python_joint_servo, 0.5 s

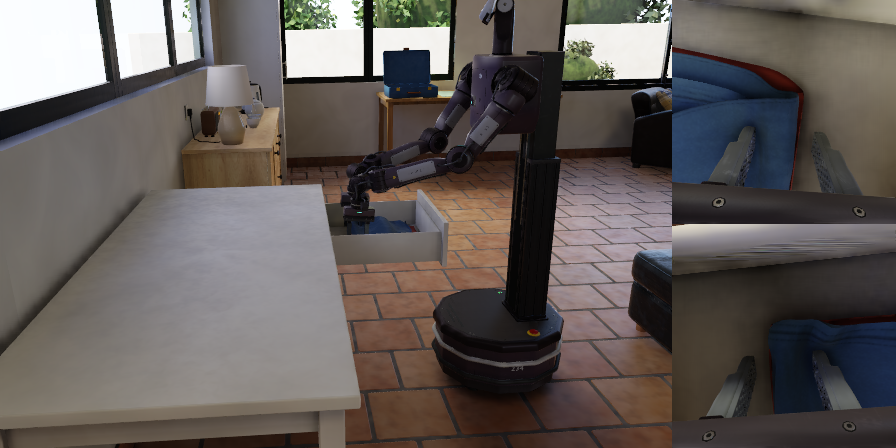R joints 31 -4 -19 47 -7 -74 -63, 589 -95 44, 8 -5 -100, -100 2 -8, 49. L joints 33 -3 -19 45 -14 -73 -60, 597 107 46, 8 5 -100, 100 -2 7, 49. Torso joints 701. Base. Camera 830 2126 771, -7 -95 -31, -100 8 -2
right.servo_j([0.545, -0.078, -0.340, 0.820, -0.119, -1.300, -1.102])
right.gripper.move(0.049)
left.servo_j([0.578, -0.049, -0.331, 0.786, -0.239, -1.282, -1.044])
left.gripper.move(0.049)
torso.move(0.701)
base.move(0.000, 0.000, 0.000)

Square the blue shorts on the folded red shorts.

right.servo_j([0.528, -0.063, -0.354, 0.908, -0.117, -1.324, -1.091])
left.servo_j([0.555, -0.032, -0.339, 0.886, -0.245, -1.309, -1.028])
